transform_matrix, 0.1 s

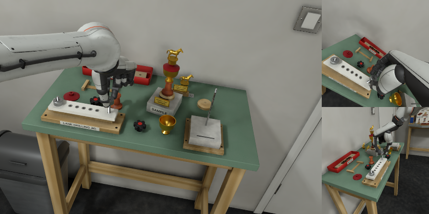R 716 -82 969, 5 0 -100, 98 18 5, 20, tips 21 44 176, 34 83 178, 9 87 177, -14 61 80, -31 60 72. Camera 79 -402 1513, 76 18 -62, 31 -94 11
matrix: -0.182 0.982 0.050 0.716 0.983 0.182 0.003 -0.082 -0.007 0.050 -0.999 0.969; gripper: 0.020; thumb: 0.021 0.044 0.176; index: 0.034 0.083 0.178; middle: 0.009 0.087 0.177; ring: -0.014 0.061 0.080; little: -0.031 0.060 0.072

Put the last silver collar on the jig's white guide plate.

matrix: -0.182 0.982 0.050 0.715 0.983 0.182 0.003 -0.082 -0.006 0.049 -0.999 0.968; gripper: 0.005; thumb: 0.022 0.056 0.173; index: 0.033 0.076 0.176; middle: 0.009 0.082 0.175; ring: -0.014 0.061 0.079
